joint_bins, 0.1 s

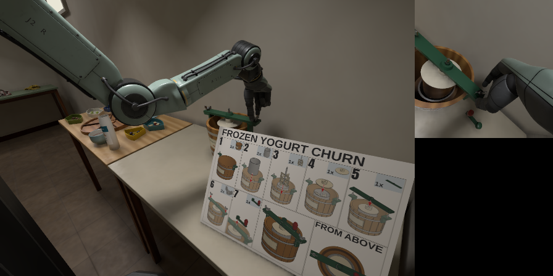R joints -5 27 79 17 -73 -29, 728 128 216, 1 0 -100, 83 55 0, 22, tips 20 28 148, 19 86 150, 8 53 90, -13 48 79. Torso joints 816. Base. Camera 303 -475 505, 30 84 -46, 92 -38 -10

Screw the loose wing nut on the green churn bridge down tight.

128 129 127 128 128 128 47 128 128 128 128 128 128 128 128 128 128 128 128 128 128 128 128
